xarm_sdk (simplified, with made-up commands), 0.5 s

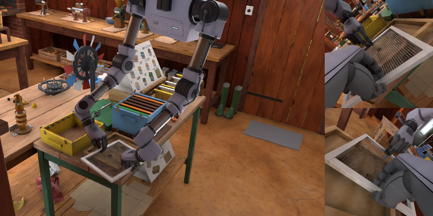R 381 -109 41, 0 15 -99, -3 99 15, 9, tips 15 34 124, 21 59 125, 5 59 125, -12 41 58, -27 38 53. L 374 106 41, 0 -15 -99, -3 99 -15, 9, tips 15 -34 124, 21 -58 125, 5 -58 125, -11 -40 59, -27 -38 54. Base. Camera 1166 942 962, -68 -58 -46, -68 73 8
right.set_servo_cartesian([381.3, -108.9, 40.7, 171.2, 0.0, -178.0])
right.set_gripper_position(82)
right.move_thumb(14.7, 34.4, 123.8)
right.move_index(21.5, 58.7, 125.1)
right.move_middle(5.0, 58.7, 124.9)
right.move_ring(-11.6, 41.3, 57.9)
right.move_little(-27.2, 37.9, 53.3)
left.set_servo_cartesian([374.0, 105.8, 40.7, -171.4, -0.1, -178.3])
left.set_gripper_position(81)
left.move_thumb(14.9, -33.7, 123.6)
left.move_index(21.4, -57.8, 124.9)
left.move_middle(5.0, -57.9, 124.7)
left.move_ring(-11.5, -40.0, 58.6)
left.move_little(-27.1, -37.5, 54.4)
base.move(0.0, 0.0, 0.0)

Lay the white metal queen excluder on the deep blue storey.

right.set_servo_cartesian([380.2, -109.0, 100.4, 171.4, 0.0, -178.0])
right.set_gripper_position(0)
right.move_thumb(18.0, 62.0, 111.9)
right.move_index(20.5, 43.4, 119.2)
right.move_middle(5.0, 44.2, 117.9)
right.move_ring(-11.6, 42.3, 55.9)
right.move_little(-27.5, 39.8, 50.6)
left.set_servo_cartesian([372.5, 106.2, 100.6, -171.6, -0.1, -178.2])
left.set_gripper_position(0)
left.move_thumb(18.0, -61.0, 112.5)
left.move_index(20.4, -43.9, 119.6)
left.move_middle(5.0, -43.1, 117.6)
left.move_ring(-11.5, -41.8, 55.7)
left.move_little(-27.3, -39.3, 51.1)
base.move(0.0, 0.1, 0.0)
